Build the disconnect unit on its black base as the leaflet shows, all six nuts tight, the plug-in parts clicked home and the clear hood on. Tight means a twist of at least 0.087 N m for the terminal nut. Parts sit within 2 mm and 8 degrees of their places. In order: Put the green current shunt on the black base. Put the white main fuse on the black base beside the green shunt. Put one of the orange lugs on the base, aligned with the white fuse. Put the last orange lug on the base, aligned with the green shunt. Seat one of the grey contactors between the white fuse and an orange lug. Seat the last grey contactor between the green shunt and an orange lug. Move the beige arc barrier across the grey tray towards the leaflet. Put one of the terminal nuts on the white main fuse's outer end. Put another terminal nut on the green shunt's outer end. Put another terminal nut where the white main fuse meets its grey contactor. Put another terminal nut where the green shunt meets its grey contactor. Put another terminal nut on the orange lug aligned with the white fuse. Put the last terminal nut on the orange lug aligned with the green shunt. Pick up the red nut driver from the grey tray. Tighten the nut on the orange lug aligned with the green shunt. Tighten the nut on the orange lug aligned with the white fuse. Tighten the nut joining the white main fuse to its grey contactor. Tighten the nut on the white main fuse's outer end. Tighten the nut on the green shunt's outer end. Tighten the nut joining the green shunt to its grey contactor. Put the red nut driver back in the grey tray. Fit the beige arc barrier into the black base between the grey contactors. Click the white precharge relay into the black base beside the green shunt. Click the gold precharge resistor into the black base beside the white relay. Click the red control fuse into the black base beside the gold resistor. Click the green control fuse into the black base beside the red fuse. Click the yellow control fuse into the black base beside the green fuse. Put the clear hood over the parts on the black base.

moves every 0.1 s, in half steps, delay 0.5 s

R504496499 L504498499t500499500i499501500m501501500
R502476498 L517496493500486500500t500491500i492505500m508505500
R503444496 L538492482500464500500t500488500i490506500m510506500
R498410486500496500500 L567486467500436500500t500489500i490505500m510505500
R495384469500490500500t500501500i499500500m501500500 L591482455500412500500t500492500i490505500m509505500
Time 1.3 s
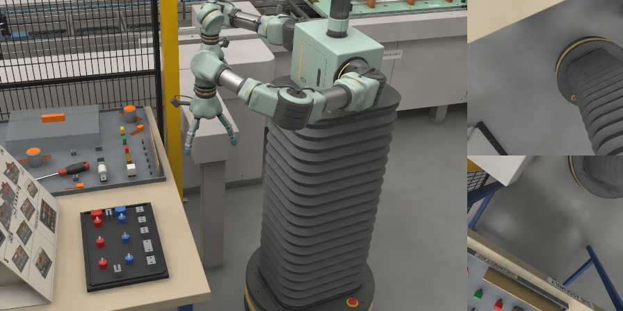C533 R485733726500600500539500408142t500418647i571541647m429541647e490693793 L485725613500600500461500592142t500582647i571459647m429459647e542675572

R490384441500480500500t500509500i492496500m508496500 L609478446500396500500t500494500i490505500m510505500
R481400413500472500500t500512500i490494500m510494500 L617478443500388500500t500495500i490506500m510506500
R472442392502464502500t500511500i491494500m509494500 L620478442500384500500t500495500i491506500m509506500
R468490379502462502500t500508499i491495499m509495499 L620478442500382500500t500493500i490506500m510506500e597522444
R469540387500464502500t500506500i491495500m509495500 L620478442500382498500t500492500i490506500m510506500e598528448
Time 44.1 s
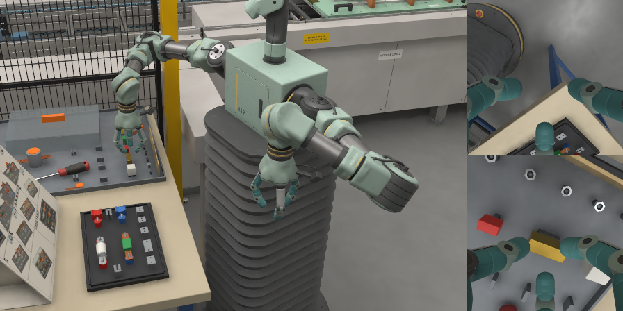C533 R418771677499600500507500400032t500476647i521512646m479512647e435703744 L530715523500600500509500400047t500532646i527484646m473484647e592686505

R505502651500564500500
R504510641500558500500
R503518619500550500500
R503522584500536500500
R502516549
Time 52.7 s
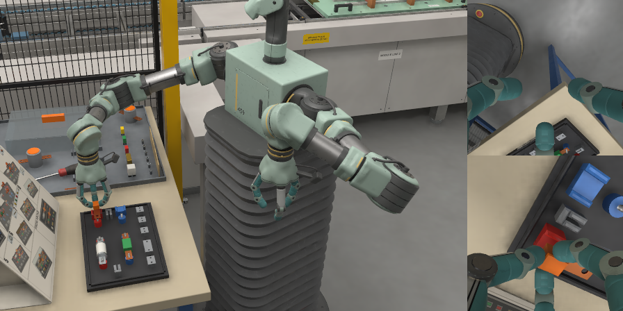C533 R402772596502600499527498404011t500491645i514508646m486507646e413717667 L531715523500600500509500400047t500532646i527484646m473484647e592686505

R499504507t500505498i481495490m520496490
R500508504
R502510504
R501510502
R501510502
R501510502
R502510504
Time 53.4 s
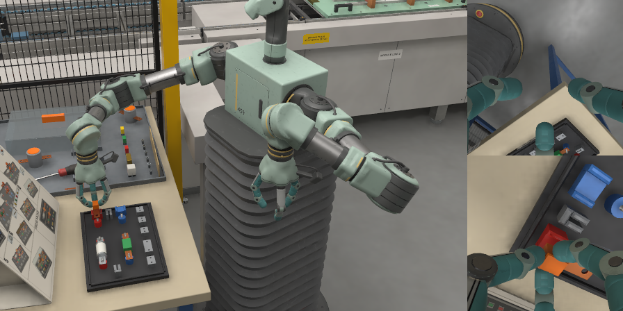C533 R402773597503600499527498404011t500491645i515508646m486507646e413718667 L531715523500600500509500400047t500532646i527484646m473484647e592686505

R502510504
R502510504i480495490
R501508502t500504498
hold
hold
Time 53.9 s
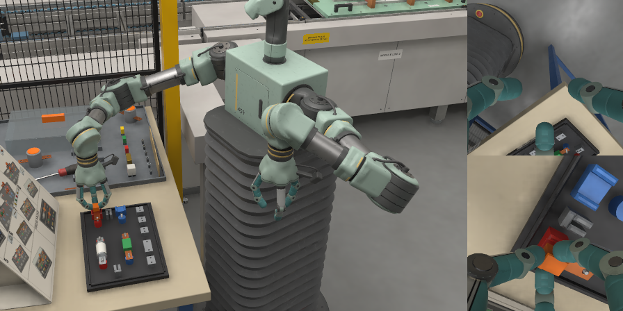C533 R402775597503600499527498404011t500491645i515508646m486507646e413719667 L531715523500600500509500400047t500532646i527484646m473484647e592686505

Rm521496490
hold
hold
Rt500502499i490498496m511498496
Rt500499500i499500500m501500500
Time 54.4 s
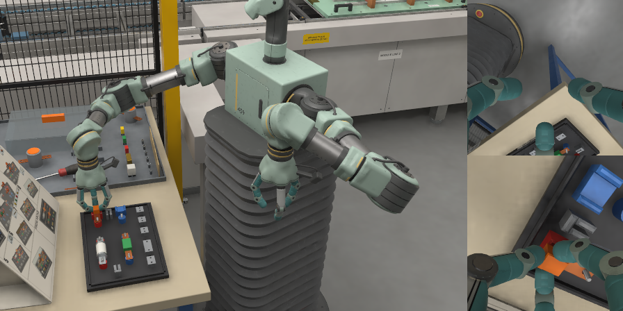C533 R402777597503600499527498404011t500491645i515508646m486507646e414720667 L531715523500600500509500400047t500532646i527484646m473484647e592686505

Rt500498500i501501500m499501500
Rt500497500i502501500m497502500
Rt500497500i502502499m497502500
Rt500491500i505504499m494504500
Rt500491501i505504500m494505501
Ri503502501m494505501
Ri499499501m497502501
Rt500498500m501499500
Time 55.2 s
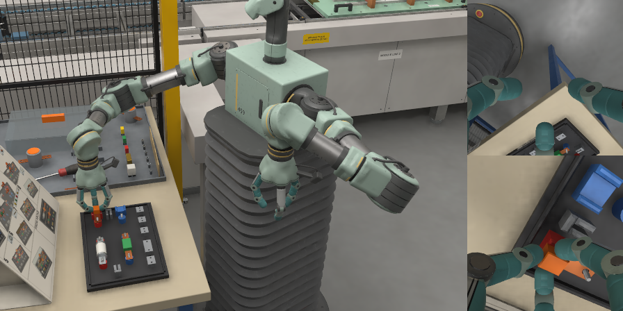C533 R402777597503600499527498404016t500488646i517509647m485508646e414720667 L531715523500600500509500400047t500532646i527484646m473484647e592686505

R500484504
R497460508
R481444526500494500500
R459446556498484501500
R435462584499476503500t500504500i495497500m505498500
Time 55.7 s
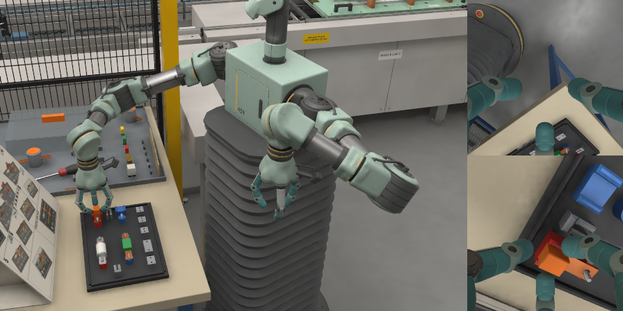C533 R402777597503600499527498404030t500479647i520512647m479512647e414720667 L531715523500600500509500400047t500532646i527484646m473484647e592686505

R421484603499470503500
R413500609502470504500t500504501i495497500m505497500
R413512609502470504500t500504501i495497500m505497500
R422522599502472504500t500505500i495497500m505497500
R437530583501476502500t500506500i495497500m505497500
